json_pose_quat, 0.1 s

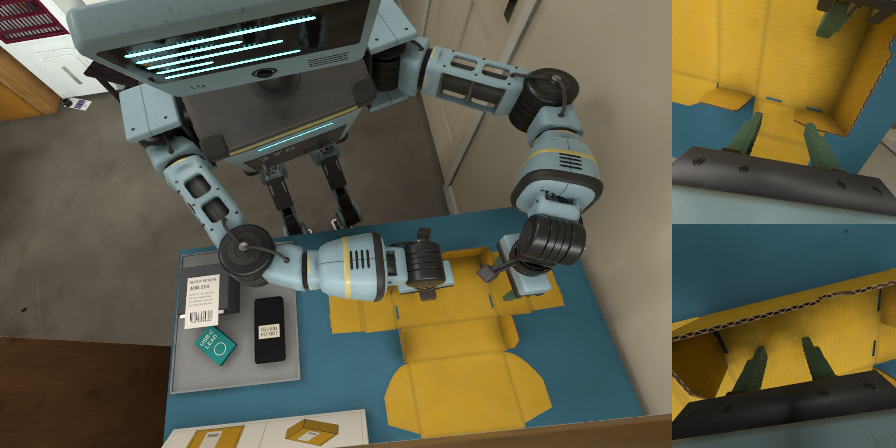R 525 156 19, 5 16 -99, 25 95 17, 49. L 585 300 83, 9 -2 -100, -96 26 -10, 59. Base. Camera 618 -31 798, -38 6 -92, 36 93 -9
{"right": {"position": [0.525, 0.156, 0.019], "rotation": [0.015, 0.126, 0.988, 0.084], "gripper": 0.049}, "left": {"position": [0.585, 0.300, 0.083], "rotation": [0.032, -0.608, 0.792, -0.037], "gripper": 0.059}, "base": [0.000, 0.000, 0.000]}

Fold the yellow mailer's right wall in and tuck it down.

{"right": {"position": [0.525, 0.156, 0.007], "rotation": [0.011, 0.126, 0.988, 0.089], "gripper": 0.050}, "left": {"position": [0.588, 0.300, 0.077], "rotation": [0.034, -0.609, 0.792, -0.040], "gripper": 0.058}}
